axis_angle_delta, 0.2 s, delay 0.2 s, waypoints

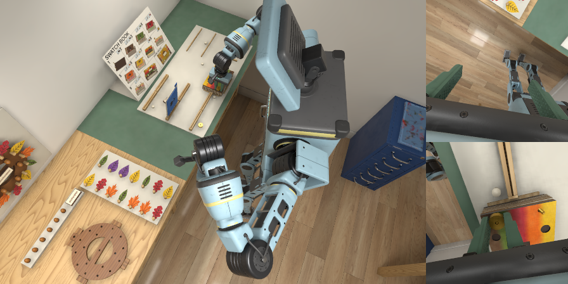R 312 -335 863, 0 0 -100, 96 -27 0, 23. L 283 320 1229, 0 0 -100, 0 -100 0, 110. Base. Camera 260 647 2120, 2 -46 -89, -98 -16 6

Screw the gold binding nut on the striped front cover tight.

right position: 0.0 0.0 0.0; rotation: 0.00 0.00 1.00 0.8; gripper: 3.2
left position: 0.0 0.0 0.0; rotation: 0.70 -0.72 0.00 0.4
base: 0.0 0.0 0.0
